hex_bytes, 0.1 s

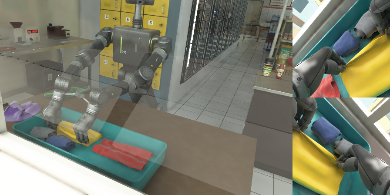R -406 630 1043, 2 100 5, -35 5 -93, 0, tips 15 41 125, 22 52 126, 2 47 125, -13 47 121, -28 48 109. L -249 632 953, 3 100 4, 57 -5 82, 0, tips 15 -39 125, 21 -51 126, 5 -47 126, -13 -47 121, -28 -49 109. Base. Camera 1463, 3 38 92, 100 -9 0

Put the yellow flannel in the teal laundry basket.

7FE80A805800800800FF58008008008008008008008008008008008008008008008017F8803800800800FFF800800800800800800800800800800800800800800800800800800
